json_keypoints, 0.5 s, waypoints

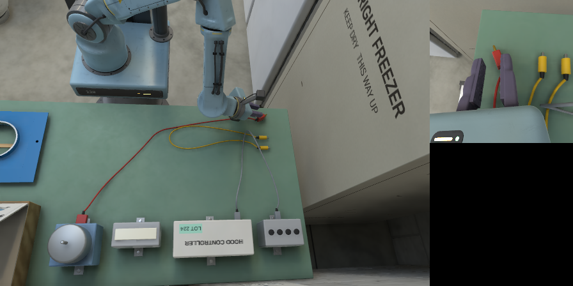R 295 516 860, -12 86 -50, 97 22 15, 21. Camera 743 259 1653, -39 12 -91, 3 99 12
{"arm": {"points": [309.3, 412.8, 919.5, 275.5, 511.4, 856.5, 315.3, 520.3, 862.6]}}

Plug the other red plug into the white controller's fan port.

{"arm": {"points": [312.3, 419.3, 894.6, 278.8, 517.7, 831.2, 318.6, 526.5, 837.2]}}
